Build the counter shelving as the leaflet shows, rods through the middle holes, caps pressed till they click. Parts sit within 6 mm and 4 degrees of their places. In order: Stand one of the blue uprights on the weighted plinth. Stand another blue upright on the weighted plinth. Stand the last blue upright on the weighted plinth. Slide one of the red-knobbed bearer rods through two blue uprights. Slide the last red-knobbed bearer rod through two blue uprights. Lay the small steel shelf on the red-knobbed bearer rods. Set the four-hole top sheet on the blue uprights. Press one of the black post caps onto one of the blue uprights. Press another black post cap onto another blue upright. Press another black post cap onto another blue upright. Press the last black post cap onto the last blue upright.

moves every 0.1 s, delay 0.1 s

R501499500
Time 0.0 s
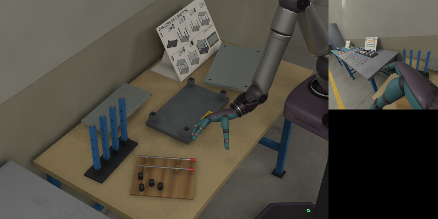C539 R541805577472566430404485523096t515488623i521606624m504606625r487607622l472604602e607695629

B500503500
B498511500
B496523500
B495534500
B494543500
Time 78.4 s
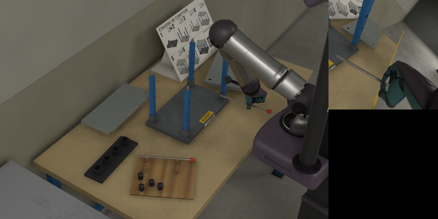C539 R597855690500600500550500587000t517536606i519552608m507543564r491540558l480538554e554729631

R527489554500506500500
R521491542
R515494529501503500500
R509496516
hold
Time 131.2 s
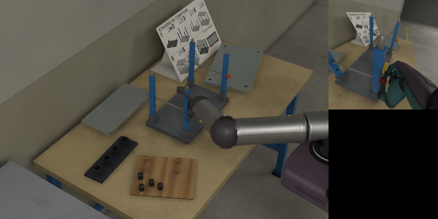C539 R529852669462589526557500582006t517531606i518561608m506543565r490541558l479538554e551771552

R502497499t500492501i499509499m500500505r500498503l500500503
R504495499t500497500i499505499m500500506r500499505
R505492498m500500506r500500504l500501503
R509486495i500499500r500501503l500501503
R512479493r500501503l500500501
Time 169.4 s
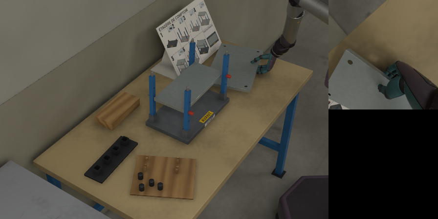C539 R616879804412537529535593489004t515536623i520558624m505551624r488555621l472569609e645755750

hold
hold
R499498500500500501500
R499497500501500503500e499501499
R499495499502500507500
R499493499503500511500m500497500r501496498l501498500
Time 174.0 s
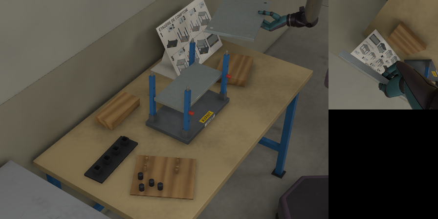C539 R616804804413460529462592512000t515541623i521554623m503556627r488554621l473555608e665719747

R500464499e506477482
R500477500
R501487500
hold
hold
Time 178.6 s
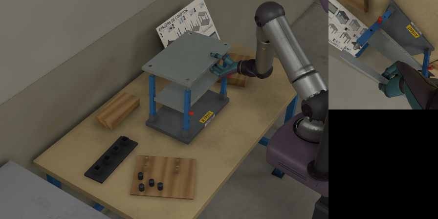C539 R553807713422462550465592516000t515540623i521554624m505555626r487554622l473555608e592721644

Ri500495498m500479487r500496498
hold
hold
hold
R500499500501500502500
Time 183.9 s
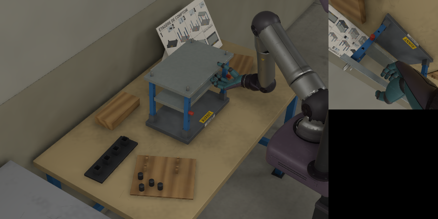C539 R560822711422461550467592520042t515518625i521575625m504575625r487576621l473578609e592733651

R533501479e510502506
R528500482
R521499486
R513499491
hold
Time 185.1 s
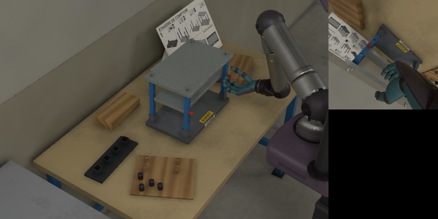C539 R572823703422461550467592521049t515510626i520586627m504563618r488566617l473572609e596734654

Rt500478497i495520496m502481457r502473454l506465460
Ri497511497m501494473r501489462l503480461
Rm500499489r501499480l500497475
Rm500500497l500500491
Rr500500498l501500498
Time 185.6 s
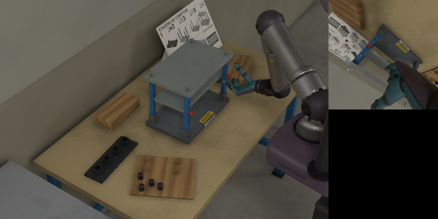C539 R572823703422461550467592520072t515488623i515606624m506544575r490540568l478539563e596734654

R499501497t500517502i500489502m500500499r500500498l501500496
R496503492
R490507482t500514501i500487501
R483512470t500509500i500489500
R476517459t500510500i500490500e479514495
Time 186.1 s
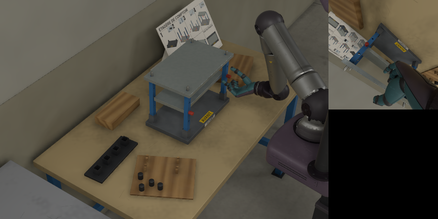C539 R569825698422461550467592521045t515506625i515589626m506544574r490540566l479539559e594735653

R470522449t500511500i500490500
R466524443t500509500i500490500
R465526440501499500500t500508499i500489499
R466525442505497499500i501493499m500500499e485530502
R468524445509494497500t500501500i500496500m501500500e500534510
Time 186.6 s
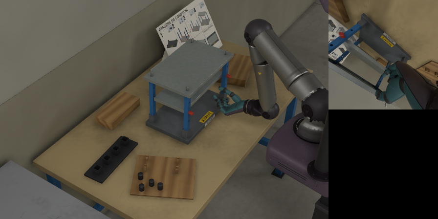C539 R557834679422461549467592521024t515520624i515574625m506544574r490540566l479539559e586741652

R471522451515489496500t500503499i500494499e507535514
R474520456521485494500t501514497i501485497m500500497r500500498l500501498e508537513
R476518461526481492500t500503500i500497500m499500500r499500500l500501500e498534505
R477517463530479491500t500496501i499506501r500500501l500500501e492529500
R477516465531478491500m500500502e487525495
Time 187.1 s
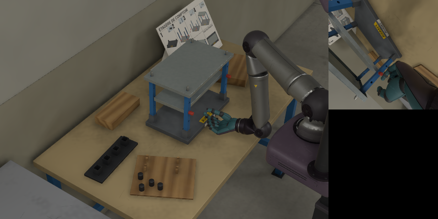C539 R543843658411458519469586541015t515525624i516567625m506544573r490540565l479539559e585758655

R476516466532478491500e479518489
R474515468532478491500t500499500
R471515469532477490500
R469514472532477490500
R466514474532477491500
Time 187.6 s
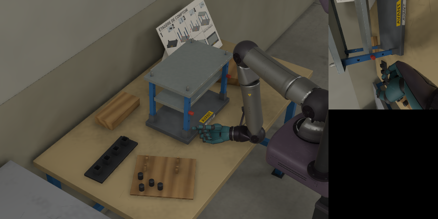C539 R533849644407470478463569563021t515522624i515572625m506544574r490540566l479539560e578763651

R464514475532478491500e463498465
R463513475532478491500
R462512475532478490500
R462512474532478490500
R461512474532478490500
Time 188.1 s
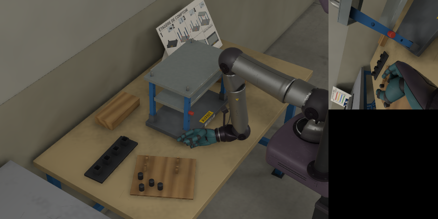C539 R519856633418500443448543574021t515522624i515572625m506544574r490540566l479539560e563762637

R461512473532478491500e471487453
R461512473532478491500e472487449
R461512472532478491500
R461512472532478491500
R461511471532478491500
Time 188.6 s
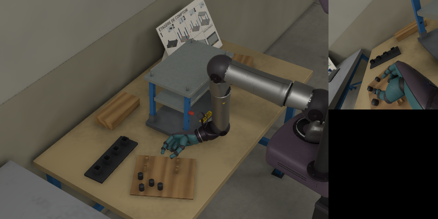C539 R503863621442539429429518568021t515522624i515572625m506544574r490540566l479539560e551757619

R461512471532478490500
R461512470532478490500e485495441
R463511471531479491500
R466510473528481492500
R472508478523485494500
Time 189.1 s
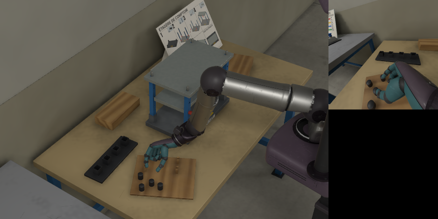C539 R487871609473577443411502545021t515522624i515572625m506544574r490540566l479539560e544754593

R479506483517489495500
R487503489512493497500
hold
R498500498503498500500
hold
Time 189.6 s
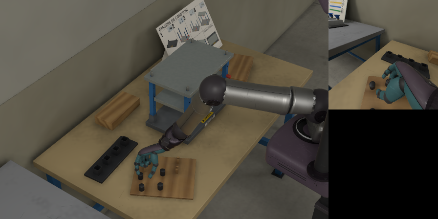C539 R482873605482587454407500536021t515522624i515572625m506544574r490540566l479539560e543754585

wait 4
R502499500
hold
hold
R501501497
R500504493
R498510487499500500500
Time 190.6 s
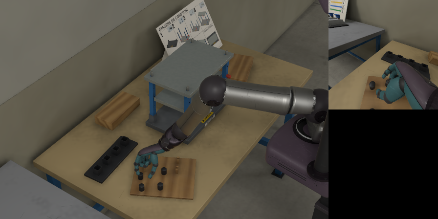C539 R481873605482587454407500535021t515522624i515572625m506544574r490540566l479539560e543755584

R497514483
R497517483
R497517486
R498515491
R499511494
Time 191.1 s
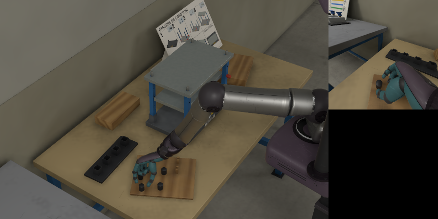C539 R480880598482587453406500535021t515522624i515572625m506544574r490540566l479539560e542760582

hold
hold
hold
hold
Rt500505500i500496500
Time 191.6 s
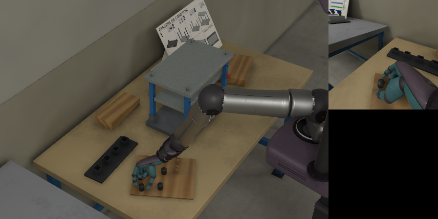C539 R479882598482587453407500535021t515522624i515572625m506544574r490540566l479539560e542762582

hold
Ri500496500
Rt500504500i500496500
Ri500496500
Rt500503500i500496500
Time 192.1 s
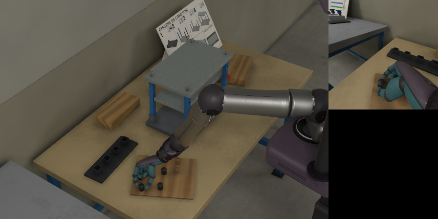C539 R479882598482587453406500535011t515528624i515566625m506544574r490540566l479539560e542762582

Rt500504500i500496500
Ri500496500
Rt500499500i500499500
Rt500504499i500496499m500500499r500500499l500500499
Ri501495498m500500497r500500497l501500497
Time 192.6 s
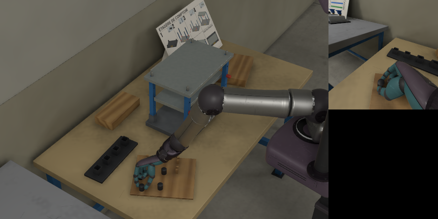C539 R479882598482587453407500535009t515529624i515564626m506544574r490540566l479539560e542762582

Rt501507499i501494499
Rm500500497r500500497l501500497
Rm500500497r500500497
Rt500504499i500496499m500500497l500501498
Rm500500497r500501498
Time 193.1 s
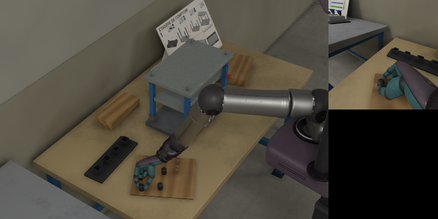C539 R479882598482587453406500535008t515531625i515563626m506544569r490540561l479540555e542762582

Rm500500499
R501496500
R501492500
R501484500
R503477502500501500500
R506468506500503500500
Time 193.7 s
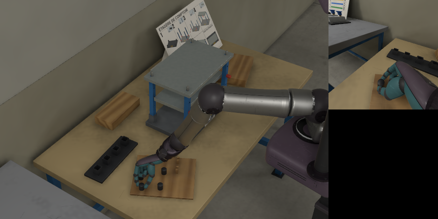C539 R479879598482587453407500536008t515531625i515563626m507544568r490541560l479540555e542758581

R509462513500505500500
R515457522500509500500
R521454531500512500500
R527452539500515500500e513456502
R530451543500517500500
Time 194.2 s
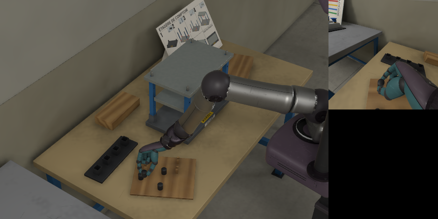C539 R483865604478587455410500544008t515531625i515563626m507544568r490541560l479540555e545746581

R532450546500518500500
R532450546500519500500
R533450547500519500500
R532450547499519500500t501505499
R532450547499519500500i501495498m500500499l500500499
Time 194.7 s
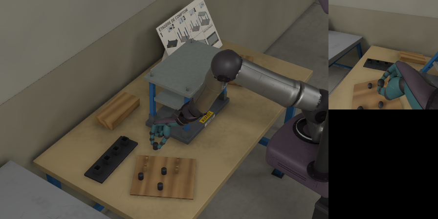C539 R495845622467587462424500565008t515531625i515563626m507544568r490541560l479540555e552728583

R532450546500519499500
R533450547500519499500
R532450546500519500500i500496499
R532450547500519500500t501504499l500500501
R532452547500519500500m500500501
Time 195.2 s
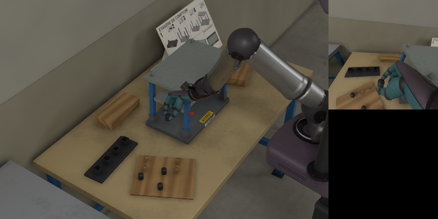C539 R508823644458587473446500584008t515531625i515563625m507544567r490541560l479540554e567707588

R533456548500519500500
R534463549500518500500
R532473547500517500500
R530483544500515500500
R524492535500512500500
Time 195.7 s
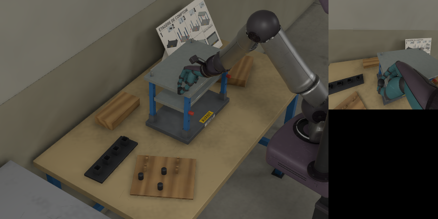C539 R521808663452587484469501595008t516531625i515563625m507544568r490541560l478540555e578698593

R518497526501508500500
R511500515501505500500
R506500507
hold
hold
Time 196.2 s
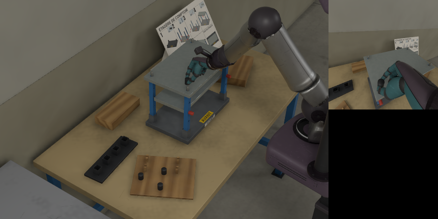C539 R526807672451587489478500598008t516531625i515563625m507544568r490541560l478540555e578699595

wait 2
R502501500
R501502499
R501504499
R501505499
R502505499
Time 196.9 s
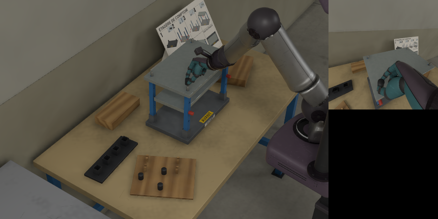C539 R526808672451587489479500598008t516531625i515563625m507544568r490541560l478540555e577699594

R502506499
R502506499
R501506500
R501506500
R501506500t499504499
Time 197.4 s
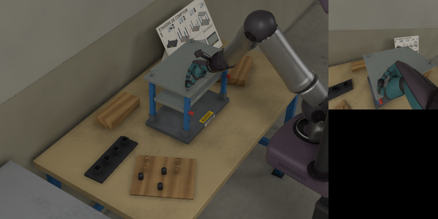C539 R526810672451587489479500598008t516531625i515563625m507544568r490541560l478540555e575701594

R502506500
R502506500
R502505500
R501504500
R501503500
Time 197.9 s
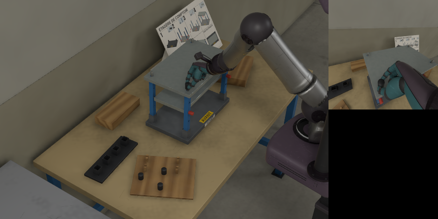C539 R526813672451587489479500598008t514531624i515563625m507544568r490541560l478540555e572704594

hold
hold
hold
Rt502506498i501495499
Rt502510497i502491498m500500499l500500499
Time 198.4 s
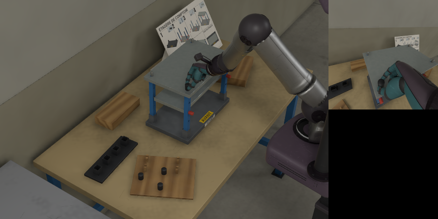C539 R526814672451587490479500598008t515531624i515563625m507544568r490541560l478540555e571704594

Rt502513496i502487496m500500497r499501498l500501498
hold
R502501500m500500497r500501497l501501498
R502503500i502487496m500501498l500501498
R502505500m500501498r500501498
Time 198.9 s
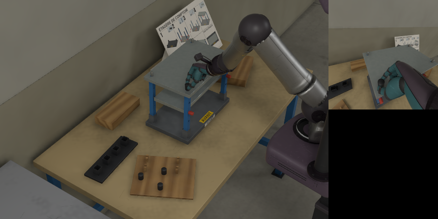C539 R526814672451587490479500598006t515532624i515562625m507544564r490542557l478541552e571704594

R501507500
R501508500
R501510499t502516495i503485495
R502511499t501519494i503482494
R501511499t501521492i503479492e495506504
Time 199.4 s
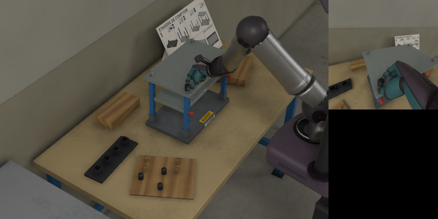C539 R526816672450586490479499598006t517532624i517562625m507545563r490543556l478542551e569706594

R501510499499500499500t500524491i503477491e496504504
Rt501526490i504474489e497504503
Rt501527489i505473488
hold
hold
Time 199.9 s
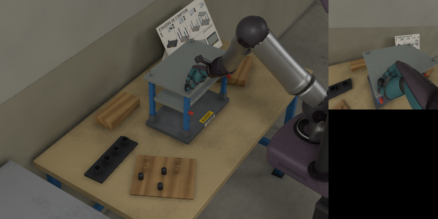C539 R526816672450586490479499598006t517533624i515561625m507545563r490543556l478542551e569706595

R502507499t501521492i504479492
R502506499t500507498i501493498
R501504499t500499500i500501500
R501502499t499497500i499503500
R501499499t499495500i499504500
R501495499t498491500i499509500m500499505r500498503l501498502
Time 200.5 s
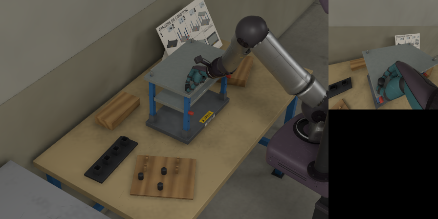C539 R526817672451587489479500598010t518530624i516564625m507545563r490543556l478542551e569706595

R502492499m500499506r500498506l500499503
R502489500i500504500m500500506r500498506l501498505
R502483500t499499500m499500506r500500502
R502476500m499500505r500500502l500500502
R502472497500499500500m500500502r500500502l500500502
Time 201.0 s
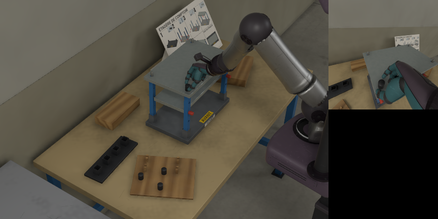C539 R526812672451587489479500598021t516522624i515572625m506544572r490541562l478539556e574702595

R501472492500497500500m500500502
R498482483500494500500r500500502l500500502
R493495473500491500500r500500502
R487512461500488500500l501500501
R483526453500485500500
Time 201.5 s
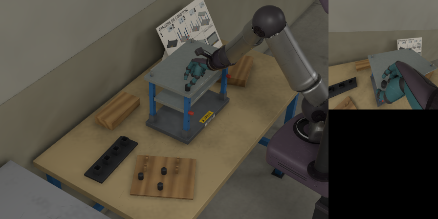C539 R525806666452587486472500596021t516522624i515572625m506543574r490540565l478540559e581697593

R480535447500483500500
R479539446500483500500l500500501e468524485
R478542449500483501500
R476544453500483501500
R472547459500482501500
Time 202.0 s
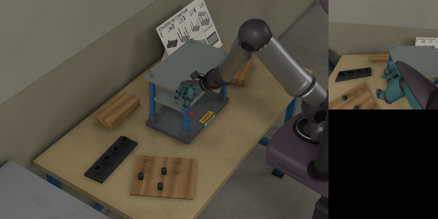C539 R516820645457587475451500587021t516522624i515572625m506543574r490541566l479539560e570704586

R469550465500482500500
R466553471500482500500
R464555475499483500500
R463557478499483501500
R462557478500483501500
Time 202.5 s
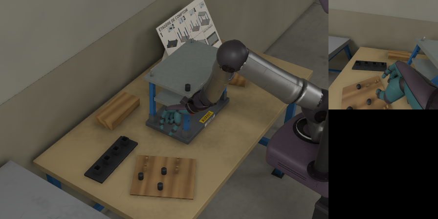C539 R502842631465587465431501572021t516522624i515572625m506543574r490541566l479539560e555722585

R462557478500483501500
R463556478500483500500
R466552480500484500500
R469545483500486501500
R476535487500490501500
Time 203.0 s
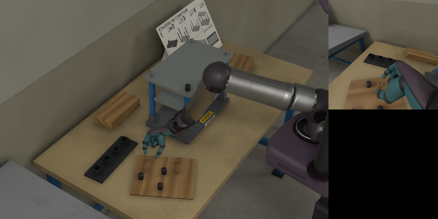C539 R486866622475587457414501552021t516522624i515572625m506543574r490541566l479539560e545749590

R484524491500493501500
R492513495
hold
R499501499
hold
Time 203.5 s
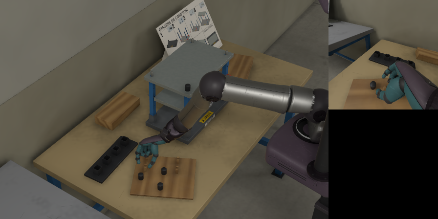C539 R481873619477586455411500546021t516522624i515572625m506543574r490541566l479539560e543756591

hold
hold
R500502497
R498505494
R496511489500499500500
R494515485
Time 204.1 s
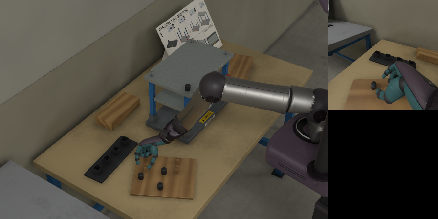C539 R480874618477586455411500546021t516522624i515572625m506543574r490541566l479539560e543757591

R494518485
R495518487
R497515491
R499511495
R500506498
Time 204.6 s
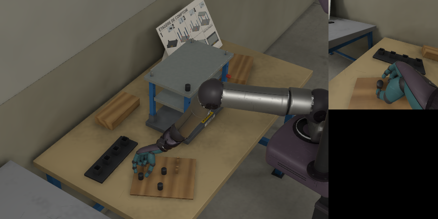C539 R478880613478586455411501546021t516522624i515572625m506543574r490541566l479539560e543762589

hold
hold
hold
Rt500504500i500497500
hold
Ri500496500
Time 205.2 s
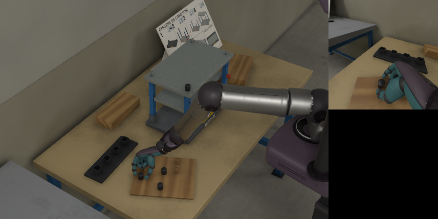C539 R478882613477586455411500546020t516523624i515571625m506543574r490541566l479539560e542764589

Rt500503500i500497500
Ri500496500
Rt500502500
Rt499503500i500496500
Ri500496500
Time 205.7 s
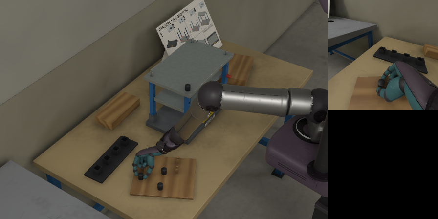C539 R478882613477586455411500546012t516528624i515566625m506543574r490541566l479539560e542764589

Rt500503500i500496500
Rt500499500i500499500
Rt500504499i500496499m500500499r500500499l500500498
Rm500500497r500500497
Rt500506499i500495499l501500497
Ri501495499m500500497r500500497
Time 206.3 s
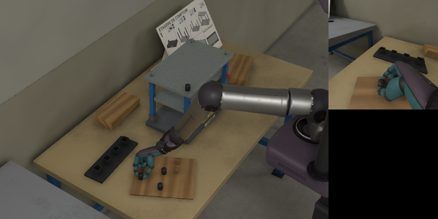C539 R478882613477586455411500546009t515529624i515563625m506544572r490541564l478539558e542764589

Rm500500497r500500497l501500498
Rm500500497l500500498
Rm500500497r500501498l500500498
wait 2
R501496499m500500499r500501499l500501499
R501492500
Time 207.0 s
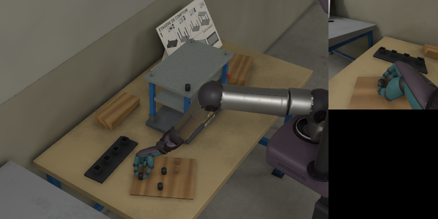C539 R478882613477586455411500546009t515530624i516563625m506544567r490541560l479540554e542764589

R501484500
R502476502
R501467508500502500500
R501460516500505500500
R500455528500508500500
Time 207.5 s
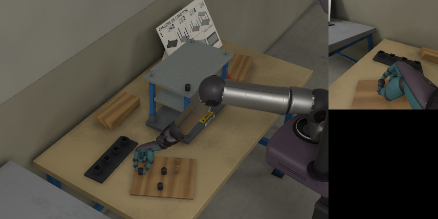C539 R478874614477586455412500547009t515530624i516563625m506544567r490542559l479541554e543758588

R500452538500511500500
R500450547500514500500
R500448553500515500500
R500448556500516500500
R500448557500516500500e514469515
